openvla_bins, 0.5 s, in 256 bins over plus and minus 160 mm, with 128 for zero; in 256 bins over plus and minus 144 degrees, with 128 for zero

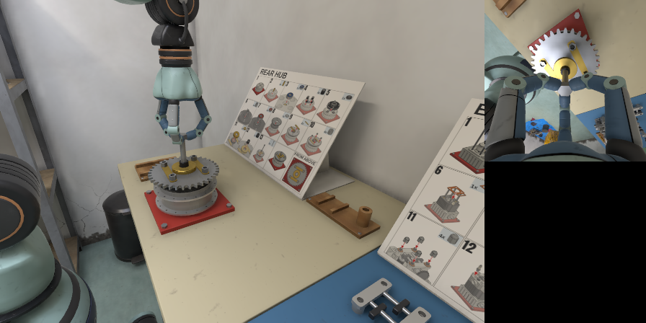R -126 -43 540, -2 91 41, 86 23 -45, 13, tips 0 -15 131, 13 7 131, -13 6 131. Base. Camera 345, 1 -91 -42

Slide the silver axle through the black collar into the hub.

128 137 132 128 128 128 0 128 128 128 128 128 128 128 128 128 128 128 128
